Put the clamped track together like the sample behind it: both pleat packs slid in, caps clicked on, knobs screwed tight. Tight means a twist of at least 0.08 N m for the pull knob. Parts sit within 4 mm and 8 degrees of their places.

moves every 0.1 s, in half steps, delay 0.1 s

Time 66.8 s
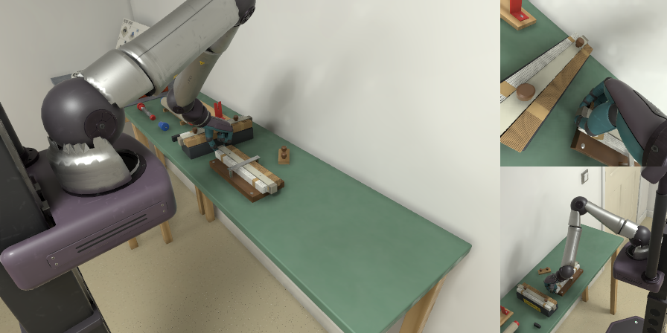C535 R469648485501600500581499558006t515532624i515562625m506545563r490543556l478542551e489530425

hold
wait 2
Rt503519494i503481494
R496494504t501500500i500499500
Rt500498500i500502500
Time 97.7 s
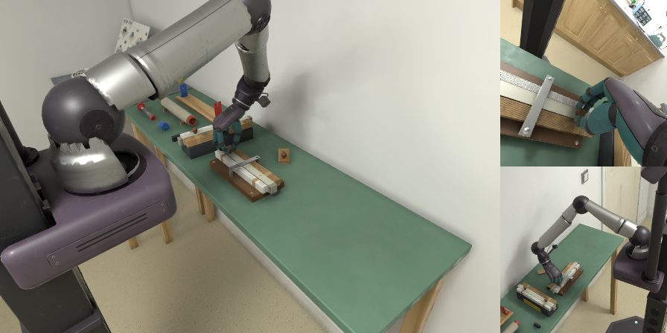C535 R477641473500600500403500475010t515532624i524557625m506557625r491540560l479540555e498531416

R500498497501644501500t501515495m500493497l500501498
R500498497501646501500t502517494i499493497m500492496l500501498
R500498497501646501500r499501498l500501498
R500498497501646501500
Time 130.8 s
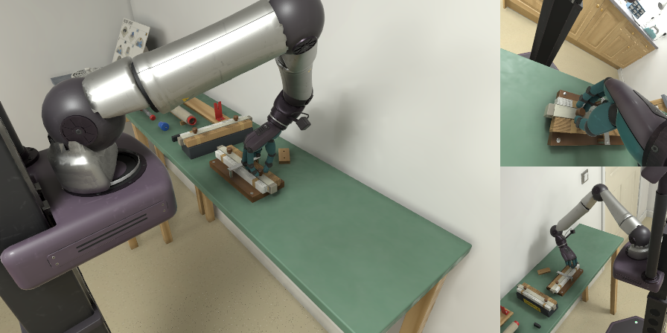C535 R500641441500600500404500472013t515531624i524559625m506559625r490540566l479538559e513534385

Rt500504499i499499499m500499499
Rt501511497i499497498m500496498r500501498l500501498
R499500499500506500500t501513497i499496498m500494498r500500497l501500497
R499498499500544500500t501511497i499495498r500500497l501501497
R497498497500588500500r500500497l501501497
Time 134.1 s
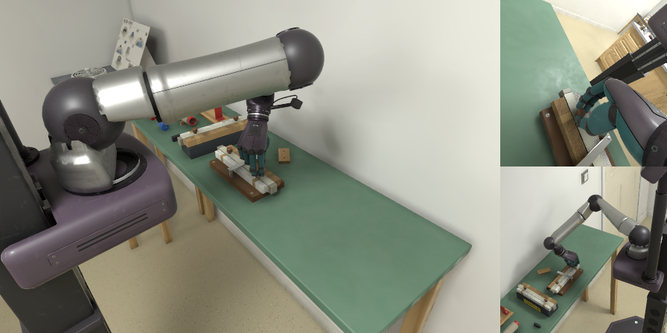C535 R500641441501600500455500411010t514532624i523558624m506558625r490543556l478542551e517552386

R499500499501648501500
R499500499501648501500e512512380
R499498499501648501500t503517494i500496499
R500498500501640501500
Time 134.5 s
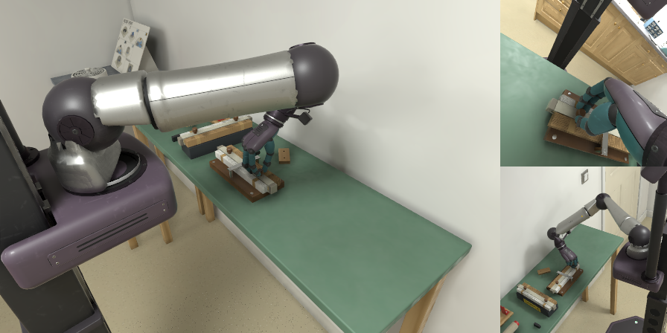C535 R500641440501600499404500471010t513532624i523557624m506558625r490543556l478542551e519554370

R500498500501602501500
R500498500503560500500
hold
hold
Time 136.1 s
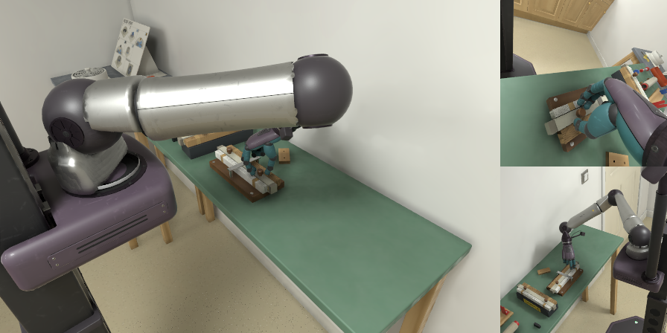C535 R500641440500600500403500525025t515527624i524566625m506567625r490541561l479539556e519553358

R500500500500448500500r500501503
R499500501500412500500r500500502l500500502
R497498500500384500500
R497498500500366500500r500499501l500500502e496510617
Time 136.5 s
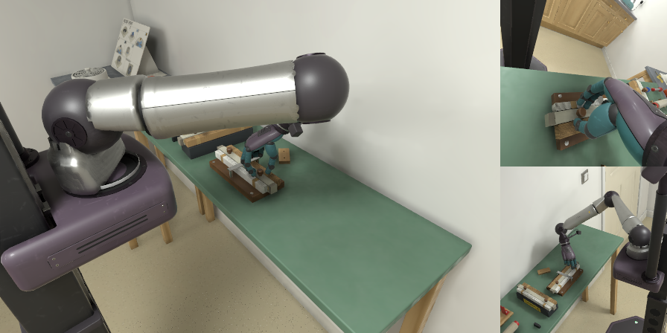C535 R500641440500600500401500486025t515527624i524566625m507567625r490541565l478539558e519554368

R497498500500360500500r500499501l501500502
R497498500499358501500
R499498499497356500500r500499501
R499498499499356499500
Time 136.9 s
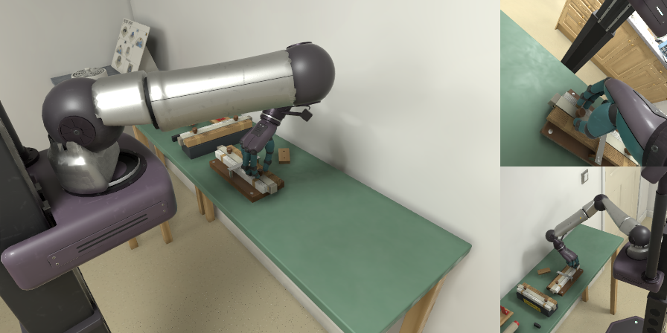C535 R500641441499600501439500421025t515527624i524566625m507567625r490540566l479539560e517554384

R499498499499356499500
R499498499499356499500e481466552
R499498499499356499500
R499498499499356499500
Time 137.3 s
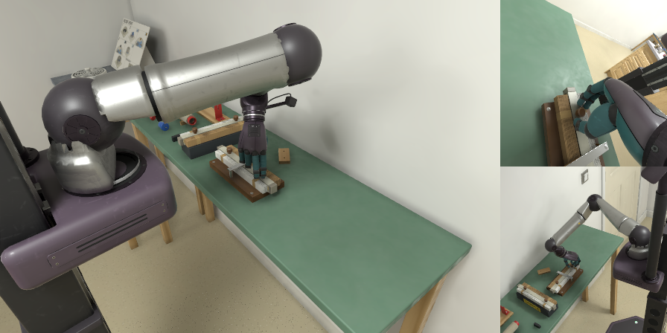C535 R500641441499600500513500401025t515527624i524566625m507567625r490540566l479539560e514548393

R499498499499358499500e490452504
R499498499499358499500
R499498499500358500500
R499498499500358500500e497440456
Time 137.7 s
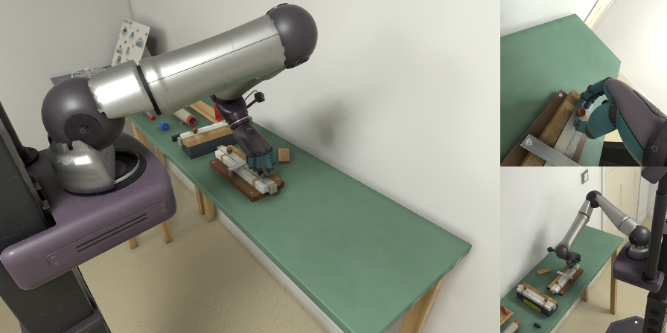C535 R501641441500600500579500439025t515527624i524566625m507567625r490540566l479539560e513540393

R497496497500358500500
R497498497501358499500e499440421
R496498496501358499500
R496498496500356500500e494444395
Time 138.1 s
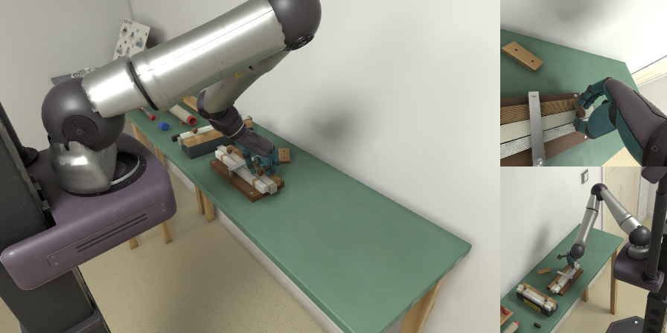C535 R501641441500600500599500513025t515527624i524566625m507567625r490540566l479539560e512530383

R496498496500356500500
R496498496500356500500
R497498494501358501500
R497498494501358501500
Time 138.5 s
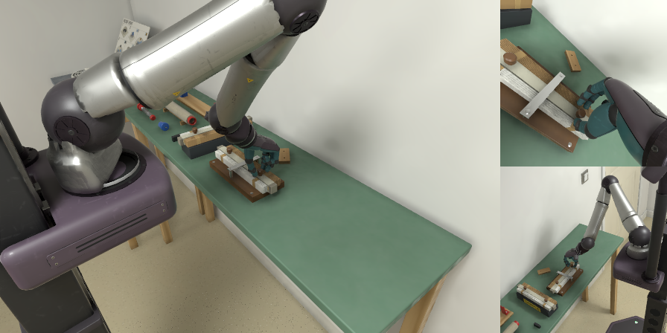C535 R500641441501600499560500580025t515527624i524566625m507567625r490540566l479539560e510521368

R499498493501358501500
R500498492501358501500
R503498492501358501500e509520480
R504500493500358500500e517534506
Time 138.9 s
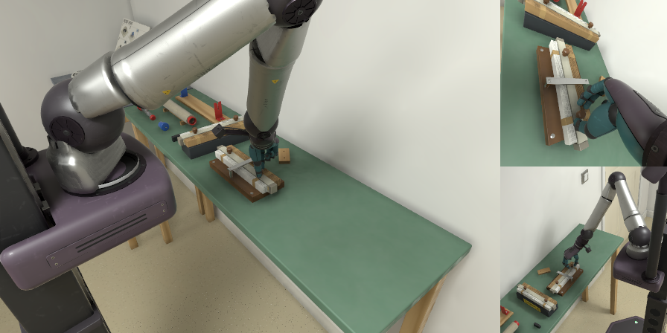C535 R500641441501600500486500599025t515527624i524566625m507567625r490540566l479539560e509520360

R503498494501358501500e522542529
R503498497500358503500
R503498497499358501500
R503498497499358501500
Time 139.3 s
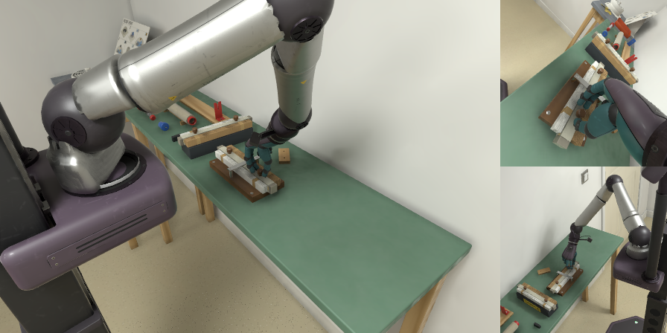C535 R500641441501600501420500560025t515527624i524566625m507567625r490540566l479539560e512526366

R501498499499358501500
R501498501499358501500
R501498501497382500500
R501498501497424500500
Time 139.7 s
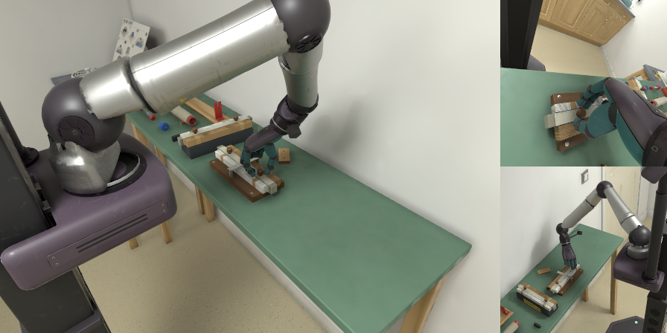C535 R500641440500600501401500487025t515527624i524566625m507567625r490540566l479539560e514533381

hold
hold
hold
R499498501
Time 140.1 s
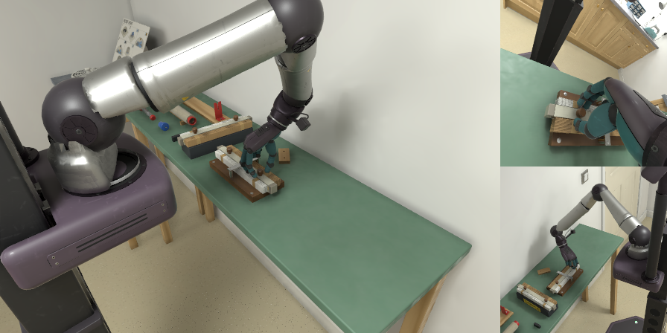C535 R500641440500600500404500472025t515527624i524566625m507567625r490540566l479539560e513534385

Rt500504501i500495500m500496501
hold
R499498499t500504500i500494500m500495500
Rt500506500i500494500m500494500
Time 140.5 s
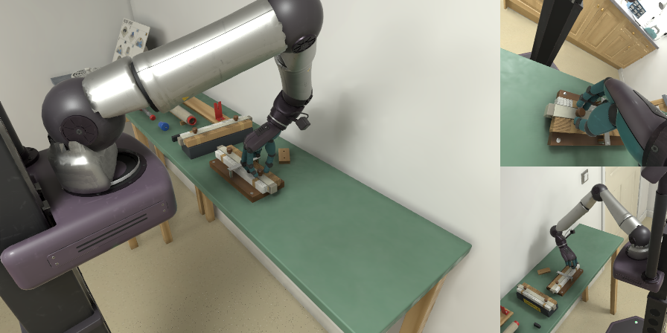C535 R500641441500600500404500472017t515530625i524561626m507563626r490540566l479539560e513534385

Rt500506500i500494500m500494500
Rt500500499i500494500m500494500
Rt500505499i499497499m500498499
Rt501512496i499495497m499496497r500501498l500500498
Rt502519494i498493496m499493496r500500497l500500497
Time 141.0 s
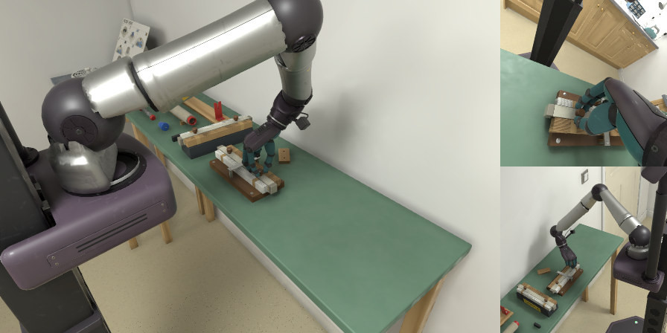C535 R500641441500600500404500472012t515531625i524557626m507559626r490540566l479539560e513533385

Rt502519494i498491497m499492496r500500497l501500497
R499498499500506500500i498491497r500500497l501500497
R499498499500544500500r500500497
R499498499500588500500r500500497l500500498
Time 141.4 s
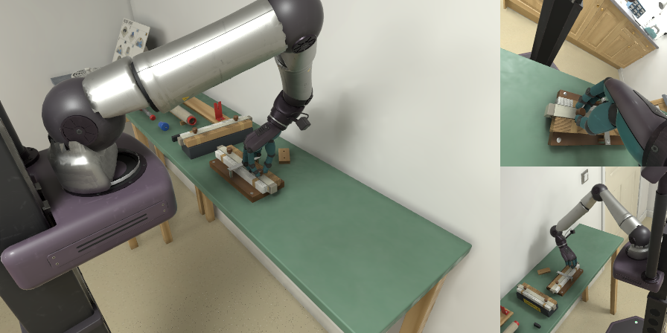C535 R500641441500600500403500474009t515533624i524558626m506559625r490540562l479539556e513533384

R497498497500622500500r500500497l500500498
R499498499501638501500
R499498499501644501500r500501497l500501498
R499498499501646501500
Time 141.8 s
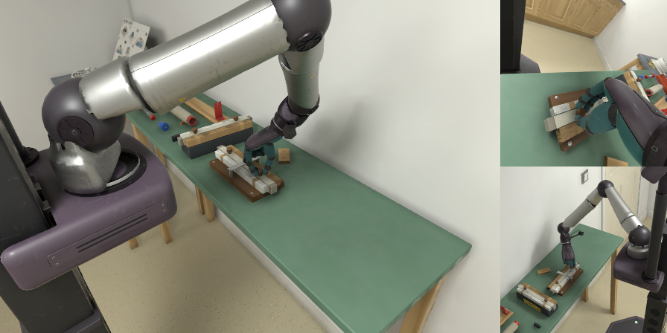C535 R500641441500600500407500536009t515533624i524557625m506558625r490540559l479539554e513528370

R499498499500646500500
R499498499501646499500r499501499l500501499
R499498499501646499500
R499498499501646499500
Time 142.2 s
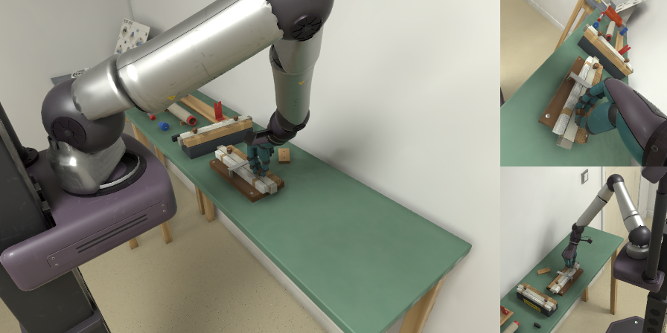C535 R500641441500600500461500592009t515533625i524557625m506558625r490541557l478541552e510521360

R500498500501646499500r500501499l500501499e495490513
R499498499501646499500
R500498497499644499500e514524558
R500498497499644499500
